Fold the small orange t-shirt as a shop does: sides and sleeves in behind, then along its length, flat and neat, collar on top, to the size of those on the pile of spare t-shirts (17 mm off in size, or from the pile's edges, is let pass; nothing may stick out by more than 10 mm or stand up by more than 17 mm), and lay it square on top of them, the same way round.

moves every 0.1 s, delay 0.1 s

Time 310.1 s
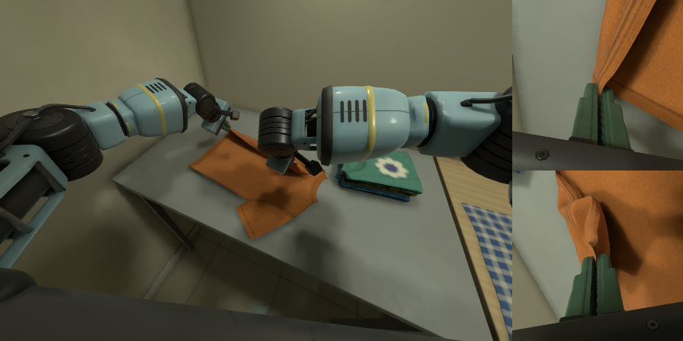C549 R528593339531583547455556431003e581529289 L471604395521582553455556431003e419545302 E506549

R493517490e494506502 L498506496
R494517492 L498506497
R495516492 L497506497
R496515493 L498505498
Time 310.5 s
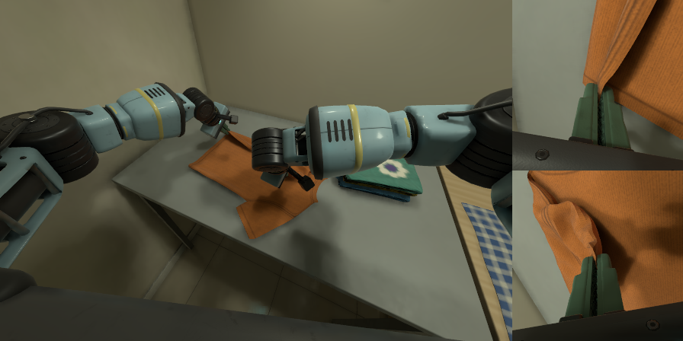C549 R525601335531583547455556431003e578532290 L470607393521582553455557431003e417546301 E506549

R497512495 L499504498
R498509497 L500503498
R498506498 L499503499
R499503499
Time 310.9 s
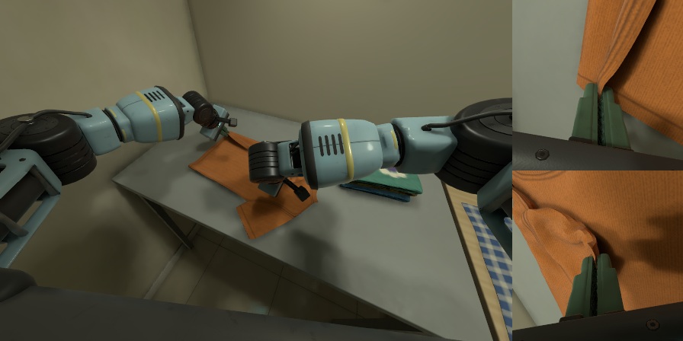C549 R523606332531583547455556431003e577536290 L469609392521582553455556431003e416546301 E506549

hold
hold
R499500499497501500500
R498500499494502499500
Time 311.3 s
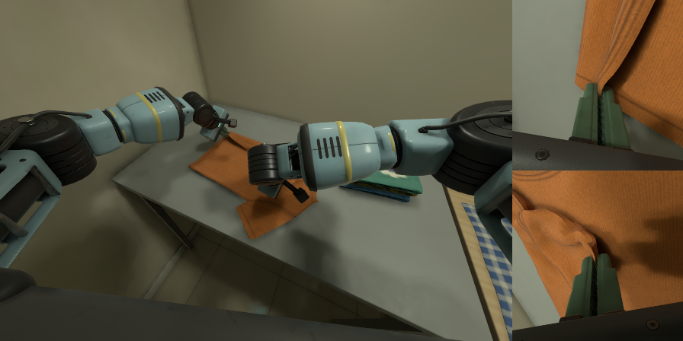C549 R523607332531583547455556431003e577536290 L469609392521582553455556431003e416547301 E506549

R497500500492503499500 L501500501
R497501500491503498500 L501501501
R498501500490503498500 L501501501
R498501499490503499500 L501500501
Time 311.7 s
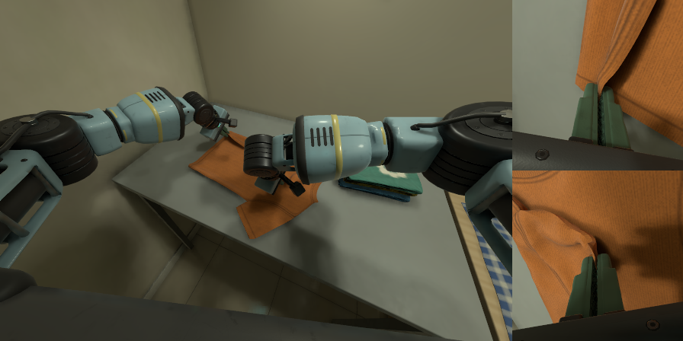C549 R522607332534587536453549427003e574537291 L469609393521582553455556431003e416547301 E506549

R498501499490504499500 L501500501
R498501500490504498500 L501501501
R497500500492503498500
R498500499494502499500 L500500501
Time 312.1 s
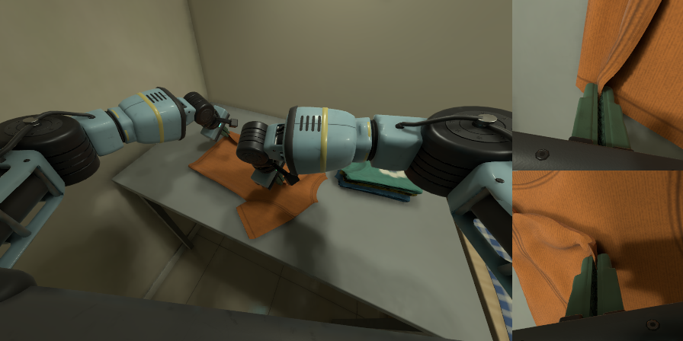C549 R521607332538590521450539423003e569539292 L470609393521582553455556431003e417547301 E506549

R499500499496501500500
hold
hold
hold
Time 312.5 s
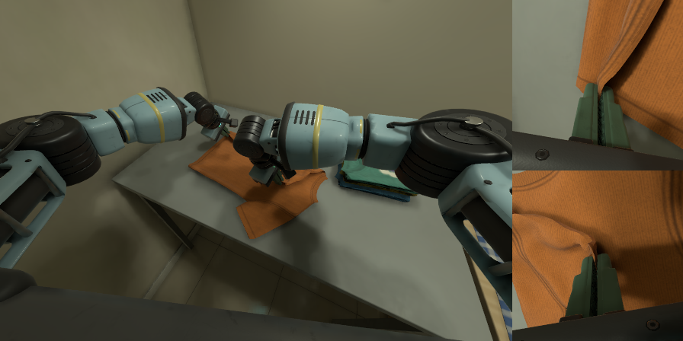C549 R520607331539591514449534421003e567540292 L470609393521582553455556431003e417547301 E506549

hold
R501501500504499500500e502496500
R501502500508498501500e508493499 L500501501
R502502500509497502500
R502502500508497502500 L501501500
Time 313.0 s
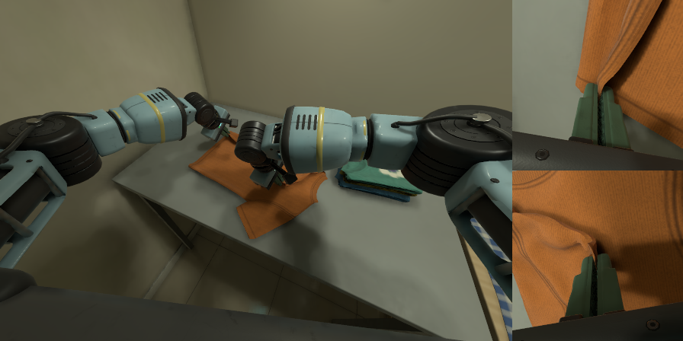C549 R521608331537590522450539423003e568539292 L470610394521582553455556431003e417547301 E506549

R501502501508498501500
R501502500508498501500
R500501500505498501500 L500501500
hold
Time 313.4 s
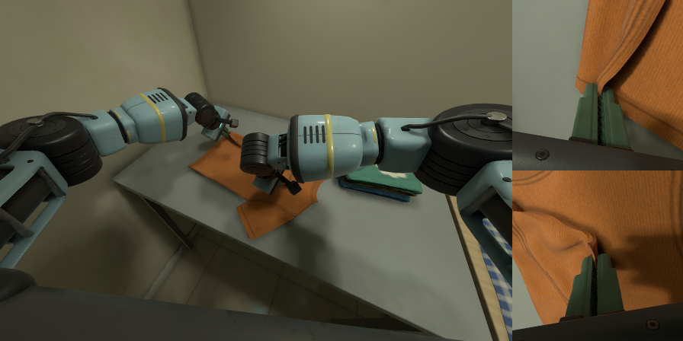C549 R521609331535588534452547426003e572538291 L470610393521582553455556431003e418547301 E506549

hold
hold
R500500500500500500511 L500500500500500500511
hold
hold
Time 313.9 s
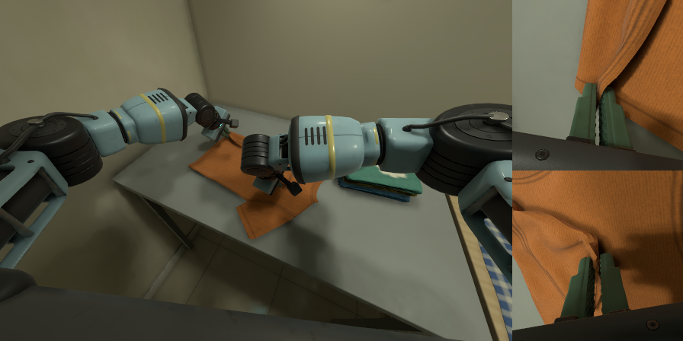C549 R521609332534587534452548426014e572538291 L470610393521582553455556431012e418548301 E506549

hold
R500501500500500500508 L500500500500500500508
hold
hold
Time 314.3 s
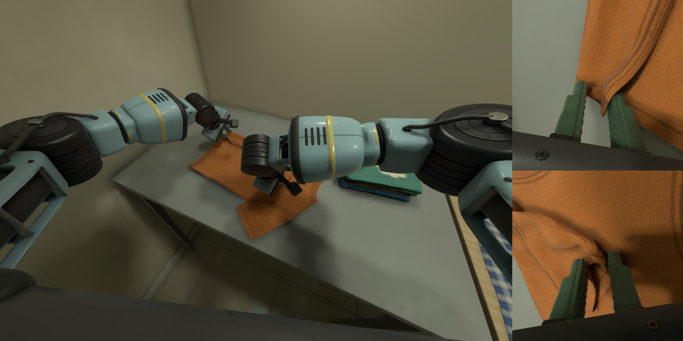C549 R521609332534587534452548426022e572538291 L470610393521582553455556431022e418548301 E506549

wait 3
R498495496500500500503 L497496497
R494491491500500500505 L494491493500500500505
R492486488 L491487488
R492483486 L491485484500500501503
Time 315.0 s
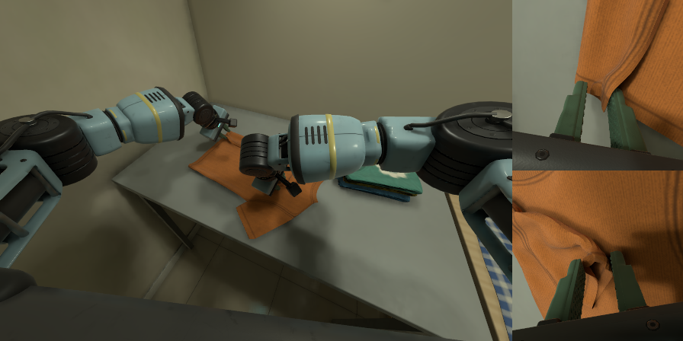C549 R520607330534587534452548426027e572537291 L469608392521582553455557431026e415546301 E506549

R493481486499500500500 L490484483498500502500e481485494
R494480487498500501505 L490484483496501502503e485484495
R496480487497500502500 L490485483494501503500
R498480488496501503503 L490485482492500505500
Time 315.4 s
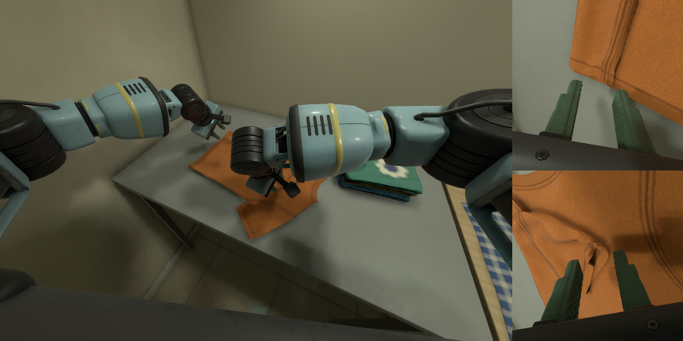C549 R517599324534588533452546426032e572533291 L465601385519584551453554430032e406540298 E506549

R500480489495501503500 L490485481489500506500
R501479490494500503500e508487498 L490485482488501507504
R501482492495500503500 L492488485489501506500
R502486494496500503500 L495491488491500505500
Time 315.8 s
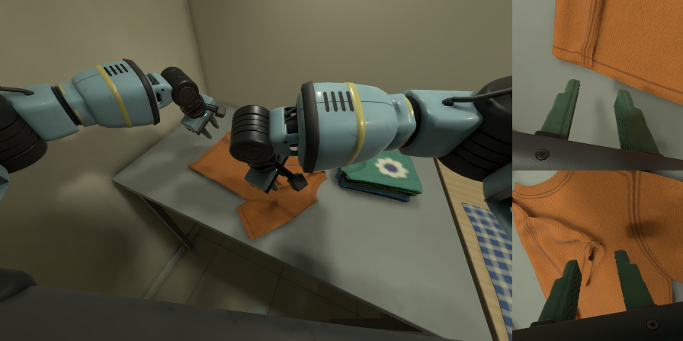C549 R517590319530592527450539423035e575528290 L460595377512592538449539423036e405534297 E506549

R501492497497500502500 L497495494494500503500
L499498498
hold
hold
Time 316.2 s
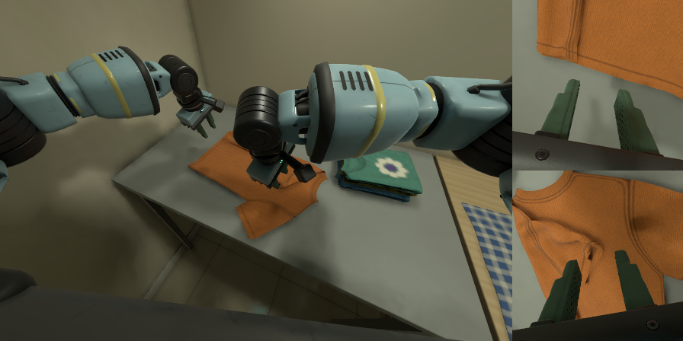C549 R517586317527594523448534421035e577526289 L459592374508595530447530420036e406532297 E506549

R504501505500500501500 L499500499
R509501510500500502493 L498501497499500501500
R514501515499499503500 L497501495
R516502519498499504491 L496501493498500501500
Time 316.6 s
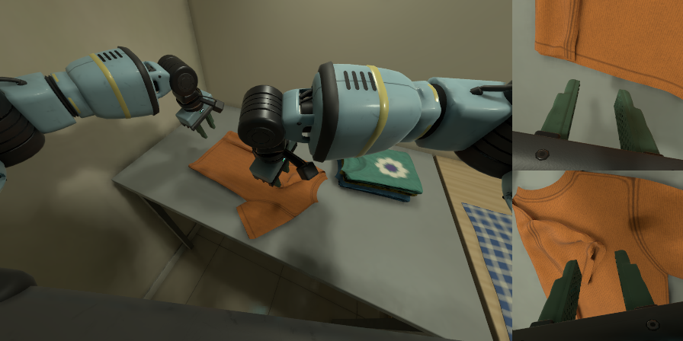C549 R519586319526594523448533421032e579527289 L458592373508595529447529420036e406532297 E506549

R518504521498499504500 L494501492497500501500
R518506521498499504495 L494502491497500501500
R518508520498499505500 L494502490497500502500
R518508518498500505497 L494502490496500502500e496495497
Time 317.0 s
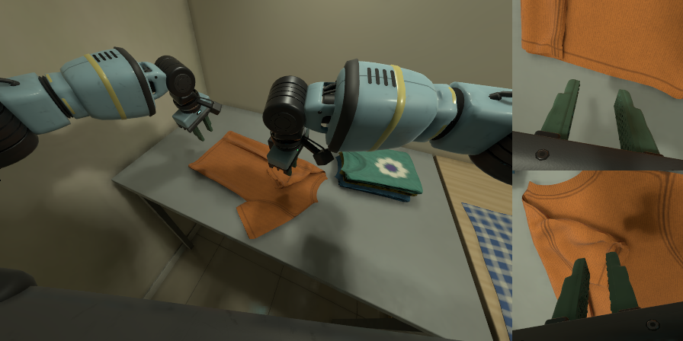C549 R526588328520596520447528419018e586530288 L456593370506596526447525419036e404532296 E506549

R517510517497500504500 L494503489496500502500
R515511516497499504500 L493503489497500502500
R514512514497499504500 L492504489496500502500
R513512513497500504497 L492504488496500502500
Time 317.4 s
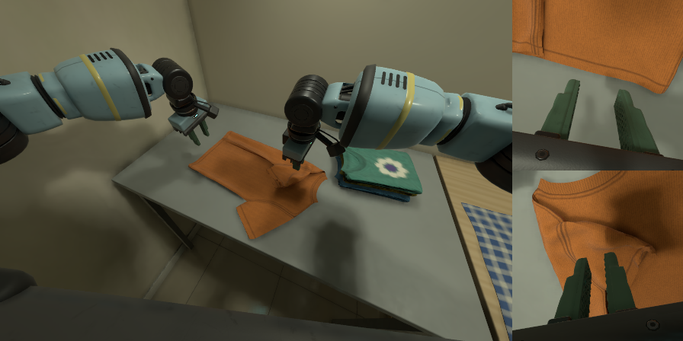C549 R534592336513598516446520418015e592534286 L453594365503598521446519418036e402531295 E506549

R513513512497500503500e505506498 L493504488496500502500
R512514510497500503500 L493504488496500502500
R511515509496500503500 L493505487496500502500
R510518507496500503500 L492507486496500503500
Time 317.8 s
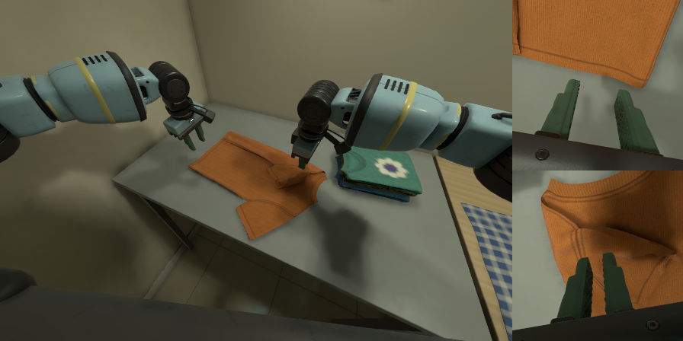C549 R539598341507599511446513417012e594538286 L450596360500599515446513417036e399531294 E506549

R508520506496500503500 L492507487496500503500
R507521505496500503500 L492507488496500503500
R505517503497500502500 L494506490496500502500
R503512502498500501500 L496505493497500501500
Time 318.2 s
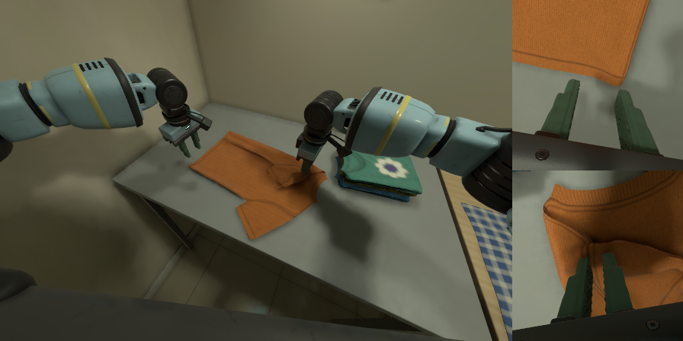C549 R543607344503600504445505417012e594544286 L447599354496599510445506417036e397532293 E506549

R501506501 L498502496
hold
hold
hold
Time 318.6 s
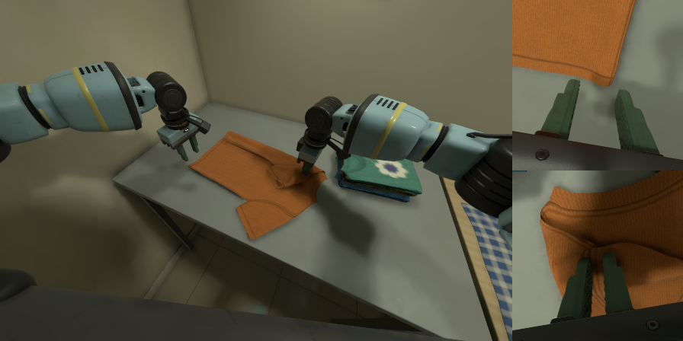C549 R544610344502600502445503416012e593546286 L445600352495600507445503416036e396532293 E506549

R502500499
R503500498
R504500497
R505500496
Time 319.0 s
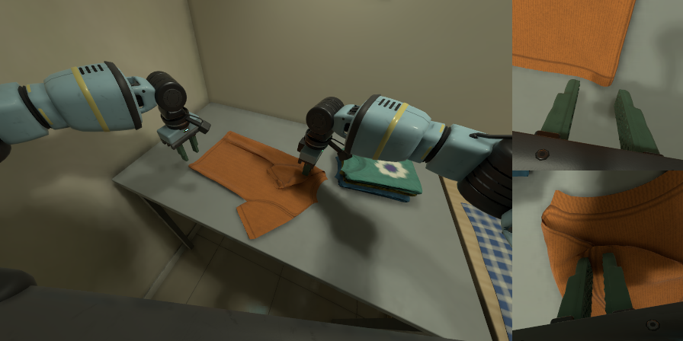C549 R545610344502600503445503416012e594546285 L446600352495600507445503416036e396532293 E506549

R505500496
R505501496
R504501496
R503500497
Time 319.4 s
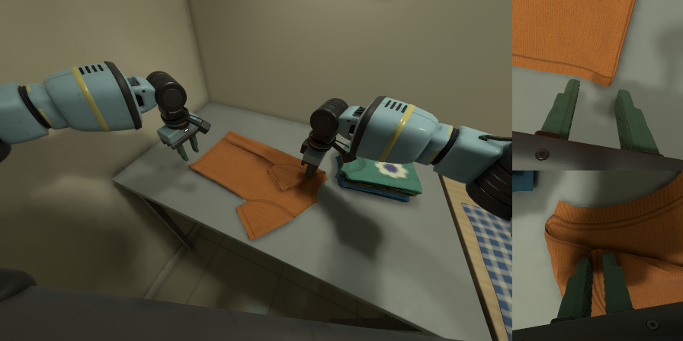C549 R547610342502600503445503416012e597546284 L446600352495600507445503416036e396532293 E506549

R502500499
hold
hold
hold
R500493498
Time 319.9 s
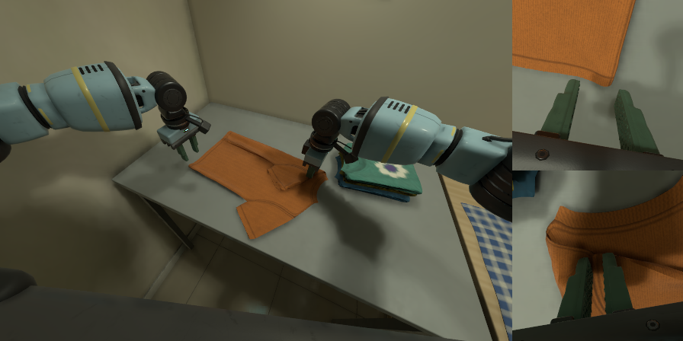C549 R547610341502600503445503416012e598546284 L446600352495600507445503416036e396532293 E506549

R500485497e503489499
R499479496
R496477494
R493478492
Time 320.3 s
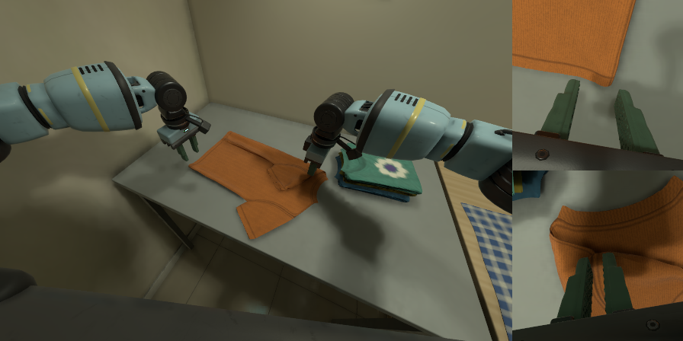C549 R547605340502600503445503417012e599542283 L446600352495600507445503416036e396532293 E506549

R490480490501500499505
R486482488503500498500
R483483487503500498507
R483487487503500498500
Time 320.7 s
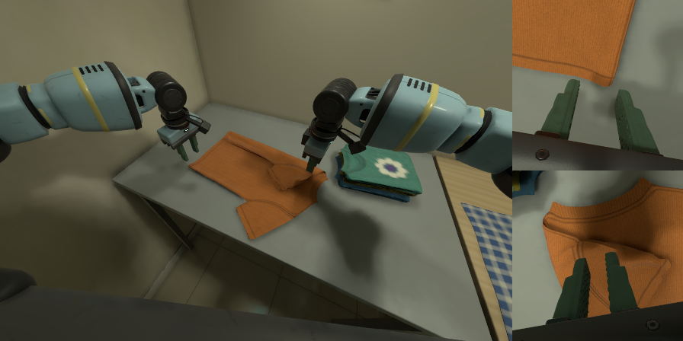C549 R543596336503600505445506417017e599538283 L446600352495600507445503416036e396532293 E506549

R485491489
R491496494501500499500e495493502
hold
R500500500
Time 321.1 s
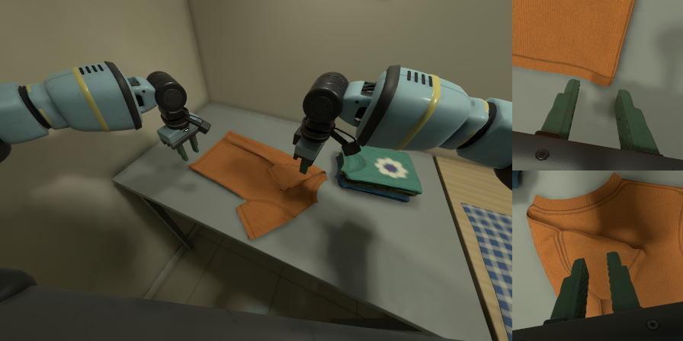C549 R537592331506599508445510417020e598535284 L446600352495600507445503416036e396532293 E506549

R500500500
R499500499
R495500496
R490500491500500501505 L500501500
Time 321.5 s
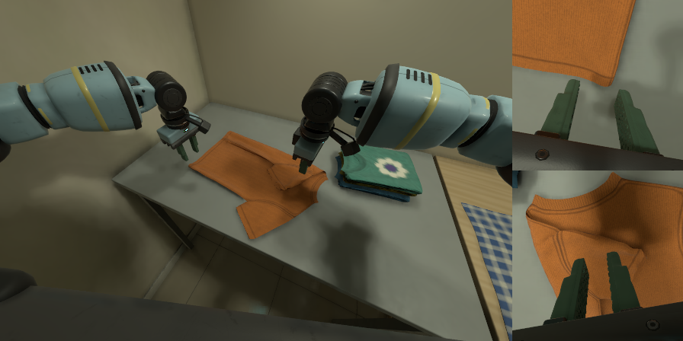C549 R537591331506599508445510417020e597534284 L446600352495600507445503416036e396532293 E506549

R483501485499500501500
R478502480499500500508 L500501500
R475503477499500500500 L500502500
R475503476499500501503 L500503500499500499500
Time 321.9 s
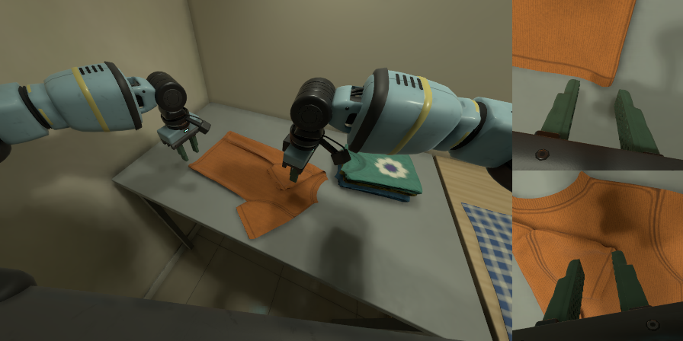C549 R529592324505600507445509417029e595534285 L446600352495600507445503416036e396532293 E506549

R476504476 L500503500
R476505477499500501500e486499505 L500503500
R476506477498500501500 L499504499
R476506477498500501503 L499504499
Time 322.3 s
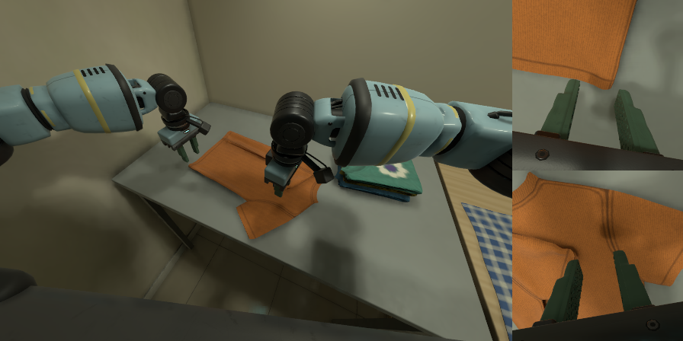C549 R519594315504600506445508417032e590535287 L446601352496600506445503416036e396533293 E506549

R477507476 L500504500
R477509477499500501500 L500505500500500499500
R478512478 L500506500
R478514478499499501503 L500506500
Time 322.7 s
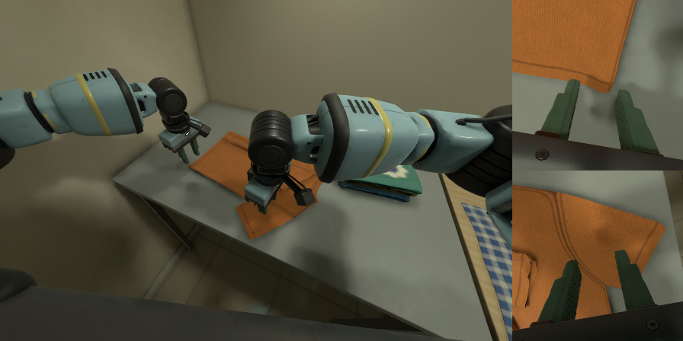C549 R508597303503600504445505417035e583537289 L445604352497600506445503416036e396534293 E506549

R479515478 L500506500499500500500
R480515479499500501500 L500507500e502500501
R484512484 L500506500
R490509489499500500500e490503501 L500503500
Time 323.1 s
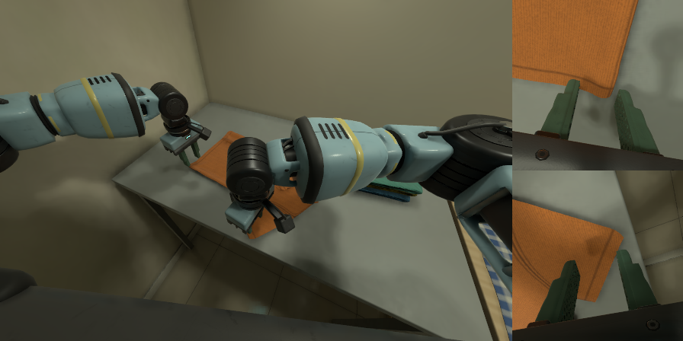C549 R499604294502600503445504416038e575541291 L445606351497600505445502416036e396535293 E506549

R495505495e494500501 L500502500
Re499500500 L500501500
hold
R500499501500500501500
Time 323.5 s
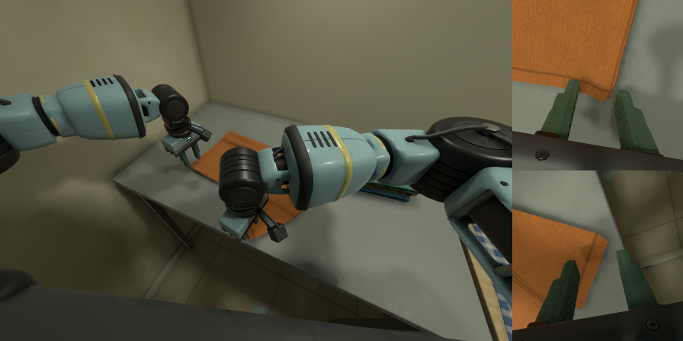C549 R497606292502600503445504416038e572543291 L445607352497600505445503416036e397536293 E506549

hold
hold
hold
R501503500 L500503499
R501506500 L499506499
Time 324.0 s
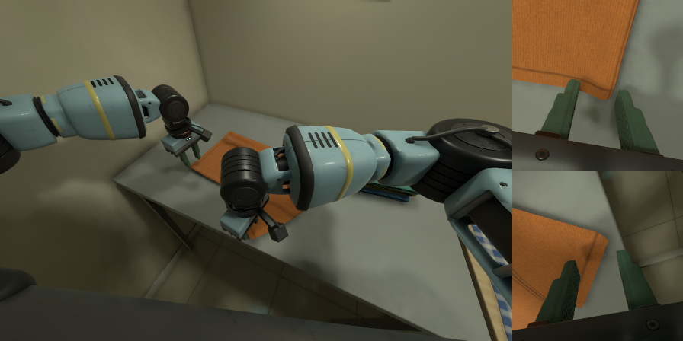C549 R497606293502600503445503416038e573543291 L445608352497600505445503416036e397536293 E506549

R501509500 L499508499
R501510500 L499509499
R501510500 L499509499
R501509500 L499509499
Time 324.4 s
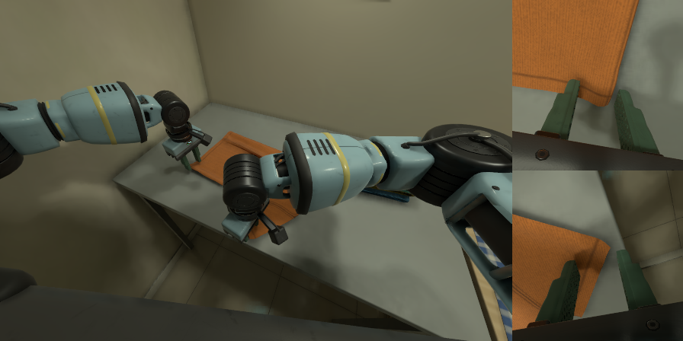C549 R498610293501600502445503416038e573545291 L445611351497600505445502416036e396537293 E506549

R501508500 L499508499
R500507500 L499507499
R500504500 L499504500
hold
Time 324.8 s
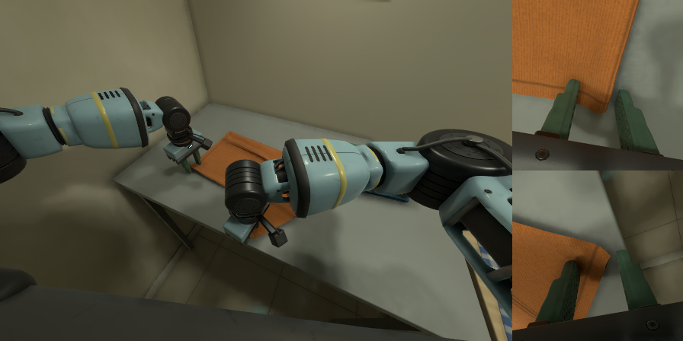C549 R498613293502600503445503416038e573547291 L445614351497600505445503416036e396539293 E506549

hold
R500502500500500500493 L500501500500500500495
hold
hold
R500503500499500500500
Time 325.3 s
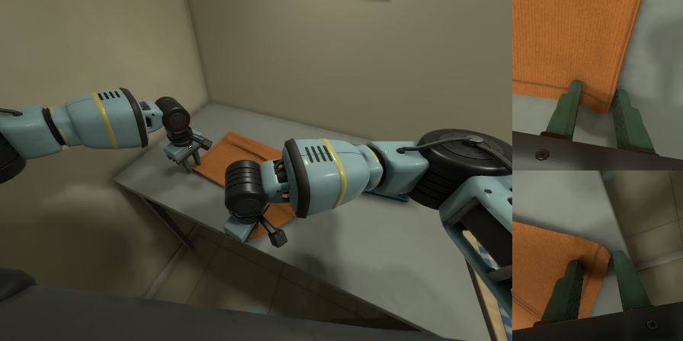C549 R498613293502600503445504416031e573547291 L444614351497600506445503416031e396539293 E506549

R500503500499500500492 L500501500500500500494
hold
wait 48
R500503499499500500494 L499501500499500500492
hold
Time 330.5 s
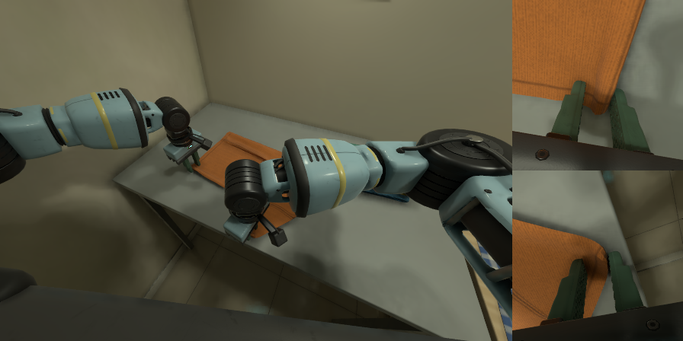C549 R498613293502600503445504416024e573547291 L445614351497600506445503416025e396539293 E506549

hold
R499503498
R499503498500500500493 L500501500500500500494
hold
